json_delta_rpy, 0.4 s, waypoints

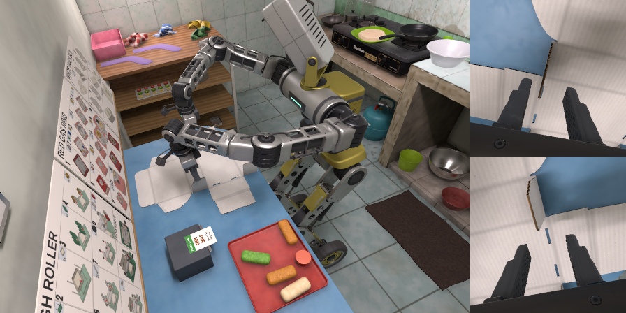R 493 -181 96, 1 0 -100, 0 -100 0, 42. L 539 43 96, -14 0 -99, 0 -100 0, 38. Base. Camera 598 783 832, -20 -70 -68, -93 36 -9

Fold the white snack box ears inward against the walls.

{"right": {"position": {"x": 0.1, "y": 0.1, "z": -0.9}, "rotation": {"roll": -0.1, "pitch": 0.2, "yaw": 0.0}}, "left": {"position": {"x": -0.9, "y": 0.6, "z": -10.4}, "rotation": {"roll": 0.2, "pitch": -0.1, "yaw": 0.0}, "grip": 0.32}}
